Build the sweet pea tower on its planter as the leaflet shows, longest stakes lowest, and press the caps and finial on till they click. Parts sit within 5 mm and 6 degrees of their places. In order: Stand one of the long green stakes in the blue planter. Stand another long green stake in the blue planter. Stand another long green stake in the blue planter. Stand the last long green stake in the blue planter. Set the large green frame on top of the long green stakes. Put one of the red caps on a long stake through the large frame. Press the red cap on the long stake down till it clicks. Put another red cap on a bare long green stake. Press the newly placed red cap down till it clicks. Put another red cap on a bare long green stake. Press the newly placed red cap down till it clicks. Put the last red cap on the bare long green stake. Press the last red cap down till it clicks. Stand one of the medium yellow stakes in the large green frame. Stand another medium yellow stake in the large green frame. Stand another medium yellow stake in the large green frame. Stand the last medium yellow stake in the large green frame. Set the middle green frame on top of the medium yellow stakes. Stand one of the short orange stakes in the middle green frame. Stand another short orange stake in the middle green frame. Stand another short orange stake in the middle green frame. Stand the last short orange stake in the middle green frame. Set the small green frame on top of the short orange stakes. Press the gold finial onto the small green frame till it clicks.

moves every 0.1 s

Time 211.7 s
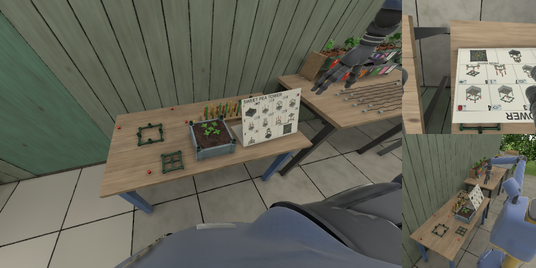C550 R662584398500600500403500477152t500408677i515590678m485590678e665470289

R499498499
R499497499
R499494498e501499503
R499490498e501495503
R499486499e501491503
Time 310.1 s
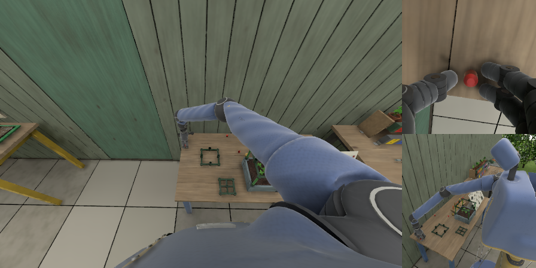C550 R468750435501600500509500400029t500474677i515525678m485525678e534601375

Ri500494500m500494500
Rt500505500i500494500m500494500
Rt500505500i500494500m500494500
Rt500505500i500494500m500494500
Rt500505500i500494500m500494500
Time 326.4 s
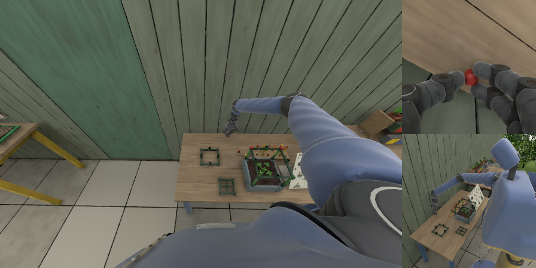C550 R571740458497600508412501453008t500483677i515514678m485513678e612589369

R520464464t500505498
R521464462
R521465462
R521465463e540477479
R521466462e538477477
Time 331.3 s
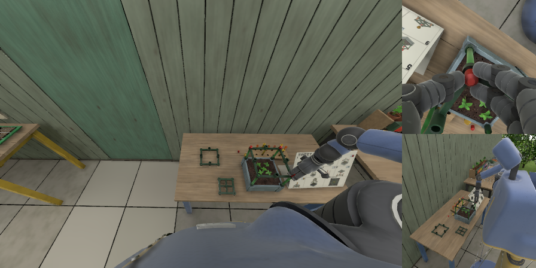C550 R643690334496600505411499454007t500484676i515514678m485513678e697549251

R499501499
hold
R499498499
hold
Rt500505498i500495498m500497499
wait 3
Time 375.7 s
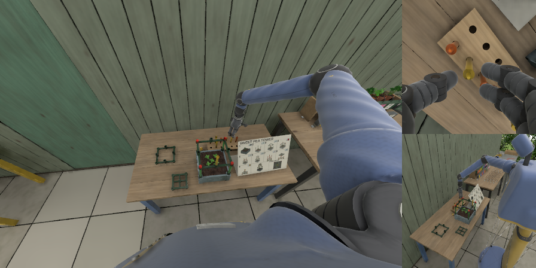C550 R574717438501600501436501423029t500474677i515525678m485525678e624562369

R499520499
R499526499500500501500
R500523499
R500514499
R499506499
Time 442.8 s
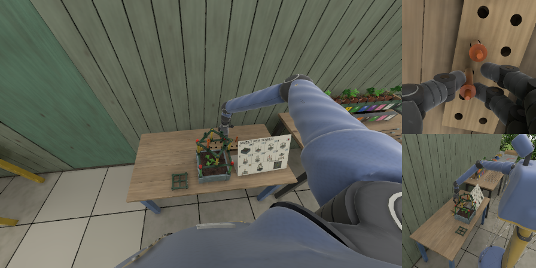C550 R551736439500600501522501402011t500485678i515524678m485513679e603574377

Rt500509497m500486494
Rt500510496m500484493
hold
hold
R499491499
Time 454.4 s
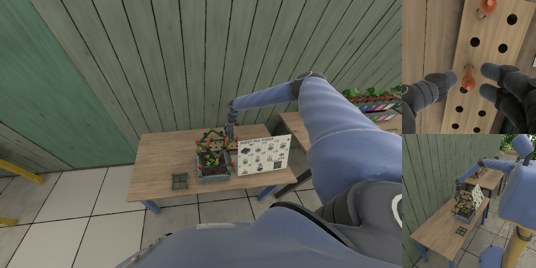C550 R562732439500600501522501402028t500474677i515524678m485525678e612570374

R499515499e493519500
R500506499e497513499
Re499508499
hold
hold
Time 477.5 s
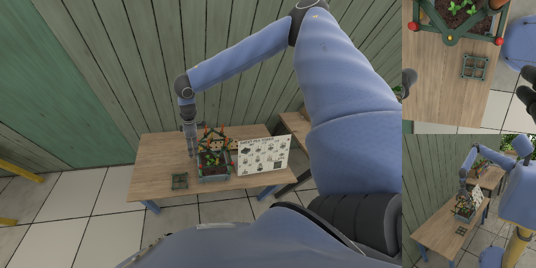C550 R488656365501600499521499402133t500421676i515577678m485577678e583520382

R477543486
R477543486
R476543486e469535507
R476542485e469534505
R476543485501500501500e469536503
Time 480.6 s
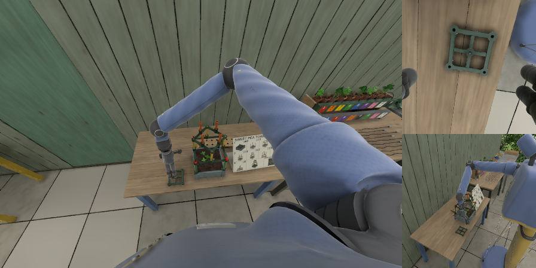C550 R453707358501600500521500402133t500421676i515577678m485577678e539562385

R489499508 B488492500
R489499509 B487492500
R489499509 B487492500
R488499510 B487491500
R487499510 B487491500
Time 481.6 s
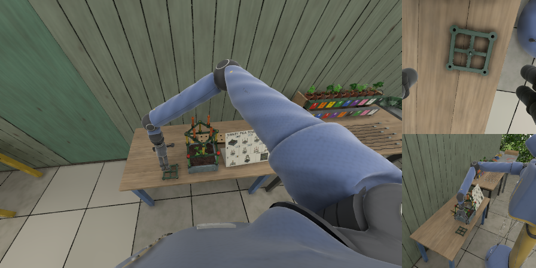C550 R440707371501600500521500402133t500421676i515577678m485577678e530562384

R487499510e486500497 B486491500
R487499510 B486491500
R487499510 B487491499
R488499510 B487491499
R488498510 B487491500
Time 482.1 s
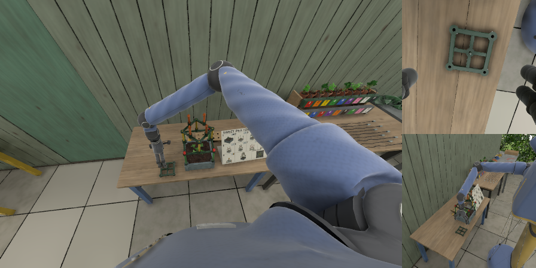C550 R434707377501600500521500402133t500421676i515577678m485577678e524563382

R488498510 B487491500
R488499509 B487491500
R489499508 B488492500
R489499508 B489492500
R489499508 B489493500
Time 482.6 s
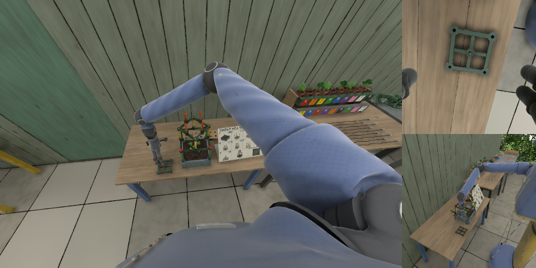C550 R427707383501600500521500402133t500421676i515577678m485577678e519564381

R490499508 B489493500
R491498506 B490493500
R492498506 B491494500
R493499506 B492495500
R492499506 B492495500
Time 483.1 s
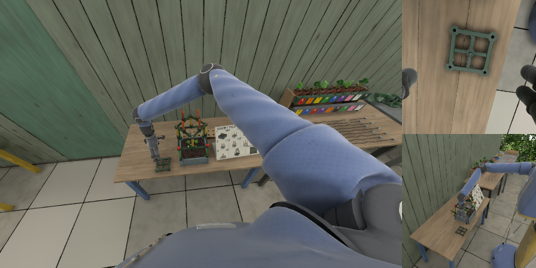C550 R423707387501600500521500402133t500421676i515577678m485577678e515564380

R492499505 B493495500
R494499503 B494496500
R495499503 B495496500
R496499503 B495497500
R497499502 B496498500
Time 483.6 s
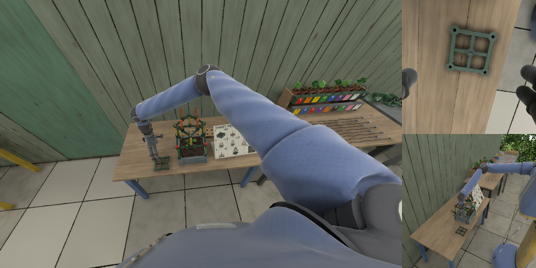C550 R420707390501600500521500402133t500421676i515577678m485577678e512565378

R497499500 B497498500
R497499500
R498499500500499500500
R499499500
hold
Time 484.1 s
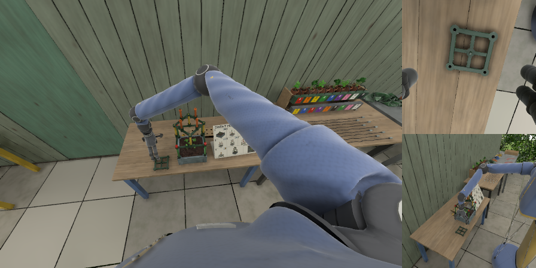C550 R419707390501600500522500402133t500421676i515577678m485577678e511565378

hold
R500504498
R500511498500501500500
R500522497500503500500
R499532497500504500500
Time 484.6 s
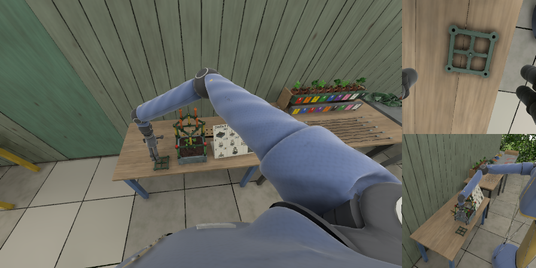C550 R419713390501600500520500402133t500421676i515577678m485577678e510569377

R499540496501505500500
R500543496501505500500
R501541496501504500500
R501536496501503500500
R500525497e492519491
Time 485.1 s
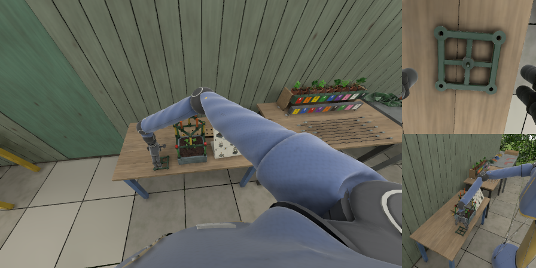C550 R420736389501600500512500401133t500421676i515577678m485577678e506587372

R499514499500501501500e494511494
R500505499
hold
R500499499501500500500
hold
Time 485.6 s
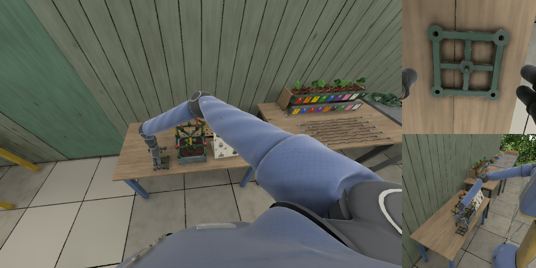C550 R419740388501600500511500401133t500421676i515577678m485577678e505589370

hold
R499504500
R499511500
R500520499
R500525500
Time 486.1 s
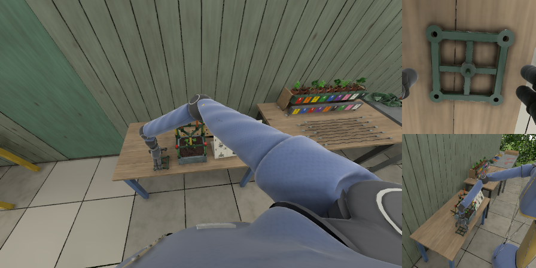C550 R419745389501600500511500401133t500421676i515577678m485577678e504593368

R499521499
R500513499501500500500
R500506499
R500501499
hold
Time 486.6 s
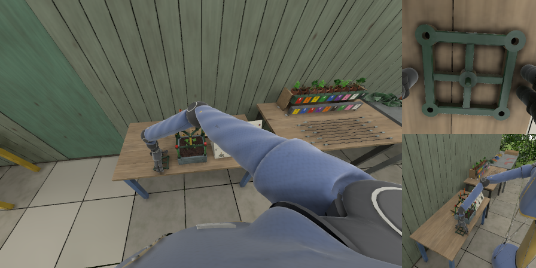C550 R419752389501600501511500401133t500421676i515577678m485577678e502599365

hold
Rt500505500i500495500m500495500
Rt500513500i500487500m500487500
Ri500487500
Rt500509500i500488500m500487500
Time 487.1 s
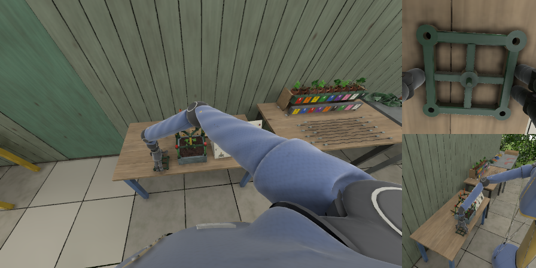C550 R419752389501600500511500401114t500431676i515568677m485568677e502599365

Rt500500501i500497501m500497501
Rt500508502i500491502m500492502
Rt500518502i500486502m500486502
Rt500519501i500485501
R500500500t500521500i500482500m500482500
Rt500521500i500481500
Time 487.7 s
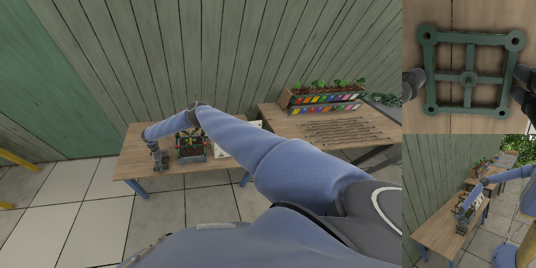C550 R419752389501600501511500401111t500432677i515566678m485566678e502598366

hold
hold
hold
R500492499
R501484500
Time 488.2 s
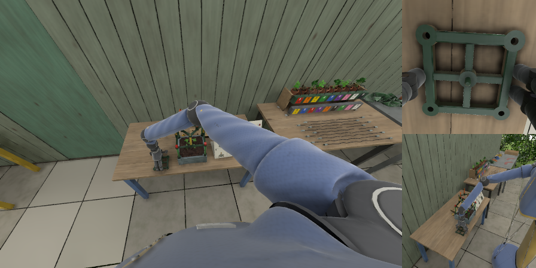C550 R419750389501600501511501401111t500432677i515565678m485565678e502598366

R502471501
R504459500
R506450501
R508447503
R508446503e514463515
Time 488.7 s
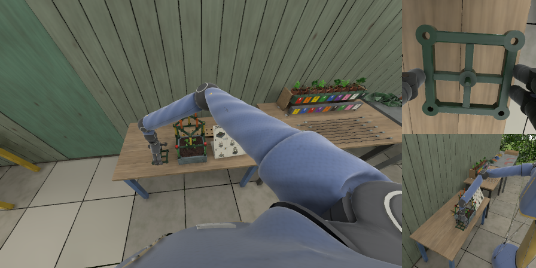C550 R423726390500600502511502401111t500431677i515565678m485565678e511582375

R508446503e513462513
R508447503e514465511
R508447502
R508447502
R507447502
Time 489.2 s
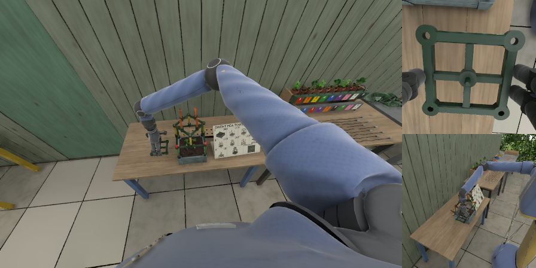C550 R427697392500600502511502401111t500431677i515565678m485565678e522561382

R508447503
R508446503
R508446503
R507447502e509464501
R508447503e510463500
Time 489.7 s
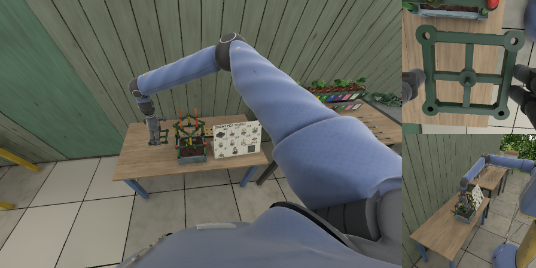C550 R432668394500600502511501401111t500431677i515565678m485565678e531542384

R510447504e514468500
R515450506e515461498
R519451508e515452495
R524454510e520459495
R530459513
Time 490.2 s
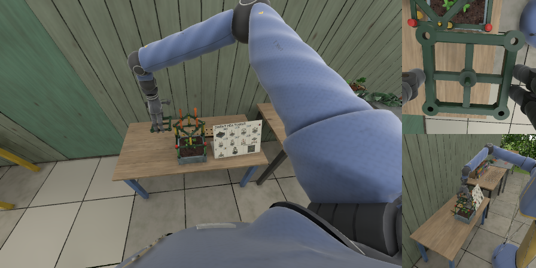C550 R443641400500600501511501401111t500431677i515565678m485565678e542518383

R535464516
R539470517
R542475518500499499500
R542479518e536486496
R538483516
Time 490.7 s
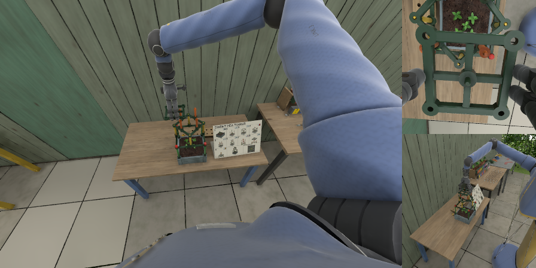C550 R466627410500600501512501401111t500431677i515565678m485565678e563508381

R533486514
R531492513
R528500512
R521512509
R514520506e508513503
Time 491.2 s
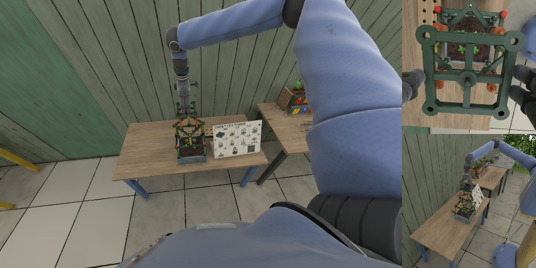C550 R481629417501600501512501401111t500431677i515565678m485565678e576507380

R507520502e503512503
R502515500e500510503
R499507498
hold
hold
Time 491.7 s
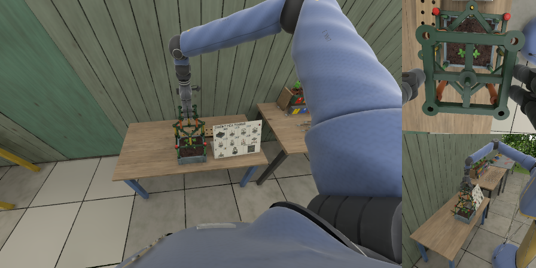C550 R482635417501600501512501401111t500431677i515565678m485565678e577511381

hold
hold
R499501499
R498502499501500501500
R498503499
R499503499
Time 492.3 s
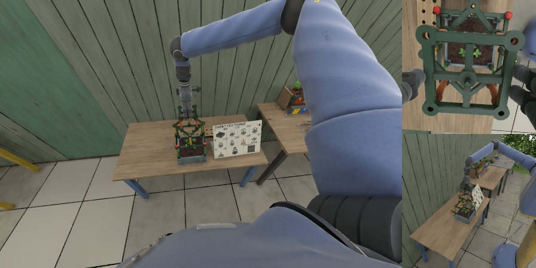C550 R482636418500600502512502401111t500431677i515565678m485565678e577512381

R500503498
R500503498
R499504498
R499503499
R499503499
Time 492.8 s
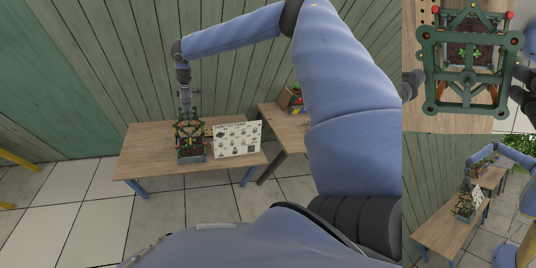C550 R482639417500600502512502401111t500431677i515565678m485565678e577514381

R499503498
R499501498
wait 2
Rt500511501i500492501m500492501
Rt500501500i500500501m500500501
Rt500499500i500502500m500502500
Rt500497500i500502500m500502500
Rt500496500i500503500m500503500
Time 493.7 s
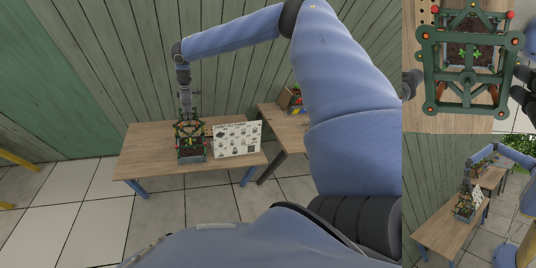C550 R482640417500600502512502401116t500428677i515567678m485567678e577514382

Rt500493500i500507500m500508500
Rt500491500i500511500m500511500
Rt500494500
hold
hold
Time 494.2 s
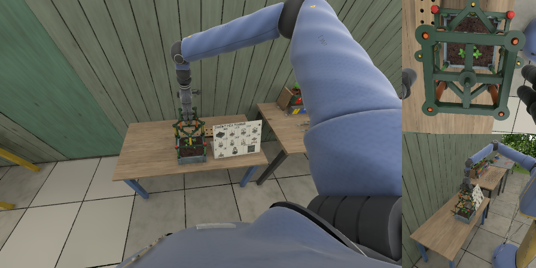C550 R482640417500600502512502401136t500420677i515578678m485578678e577515381

hold
hold
R499497499
R499494499
R499488498
R499482498
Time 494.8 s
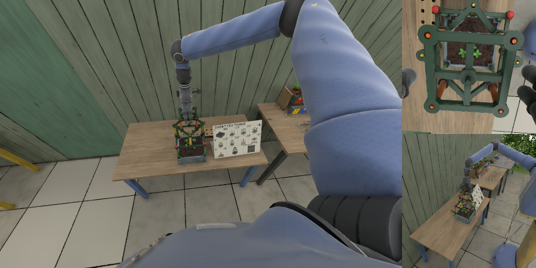C550 R482638417500600502512502401136t500420677i515578678m485578678e578513381

R500482498
R500487498
R499492499
hold
hold
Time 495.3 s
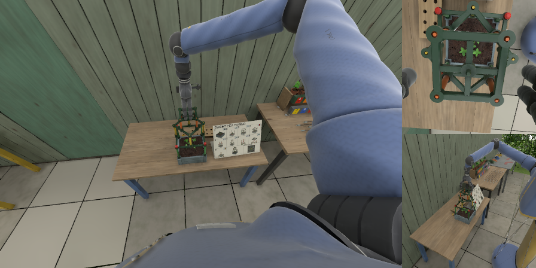C550 R482632418500600502512502401136t500420677i515578678m485578678e578510380

hold
hold
R499494498t500509500i500492500m500492500
R499489498t500513500i500489500m500488500e499493498
R499487498i500489500m500489500e499493498
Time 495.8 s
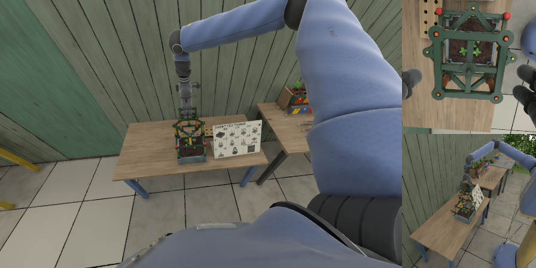C550 R482629418500600502512502401118t500429677i515570678m485570678e578508380

R499489498t500506500i500489500m500489500
R499494498t500504500i500489500m500488500
R500497499t500504500i500489500m500488500
Rt500506499i500489500m500488500
Rt500508499i500489500m500488500
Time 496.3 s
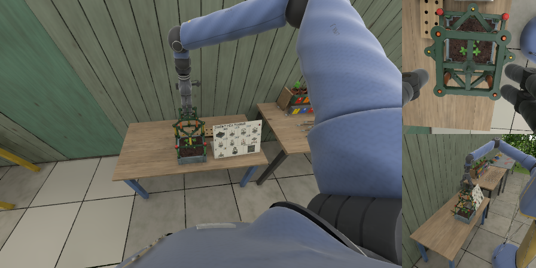C550 R482627418500600502512502401094t500437677i515554678m485553678e578507379

Rt500509500i500488500m500488500
Rt500509500i500488500m500488500
Rt500509500i500488500m500488500
Rt500509500i500488500m500489500
R499499498t500512500i500495500m500495500
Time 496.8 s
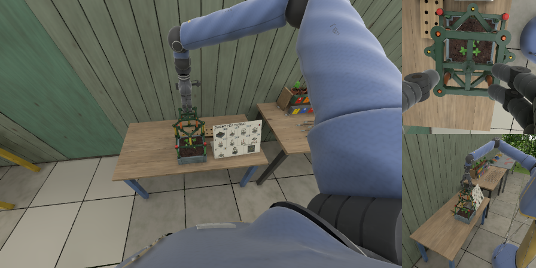C550 R482627418500600502512502401063t500451677i515537678m485536678e578507379

Rt500512500i500494500m500496500
R500499497500501500500t500512500 B501499501
R501498496t500502499i500496499m500496499 B502499502
R503499496t500511497i500489497m500489497 B503498503
R503499496500501500500t500501500i500499500m500499500 B504497504
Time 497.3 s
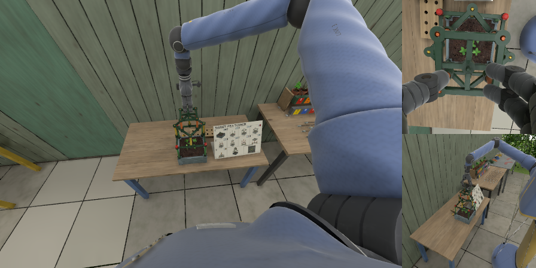C550 R483627417500600502511502401040t500466675i515528677m485528677e580507379

R504499495t500510499i500494499m500495499 B504497505
R505499493500501500500t500499501i500505501m500505501 B505496506
R505498492m500504501 B506496507
R506498492500502500500t500497501i500505501 B507495508
R506499491 B507495508
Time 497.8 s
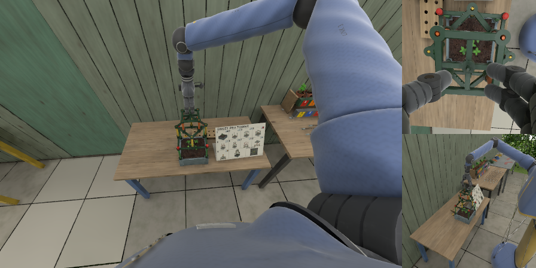C550 R486627413500600502508502400043t500466676i515532678m485532678e584507378

R507499491500502499500 B508494509
R508498490500502499500 B509494510
R509498489500502500500 B509493511
R509499489500502500500 B510493512
R510498487500502500500 B511493512
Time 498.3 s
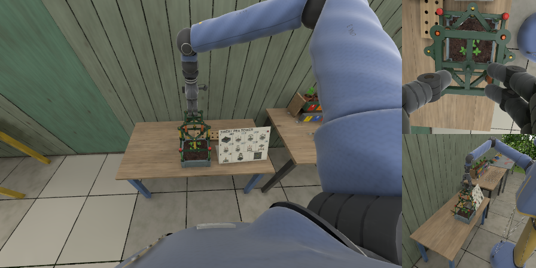C550 R492627408500600502504502400044t500466676i515532678m485532678e590507376

R510498487500503500500e512500497 B511492512
R510499487500503500500e513501497 B511491513
R511499486500503500500e512502497 B512491514
R511499485499503500500e513502497 B513491514
R511499485499502500500 B513491514
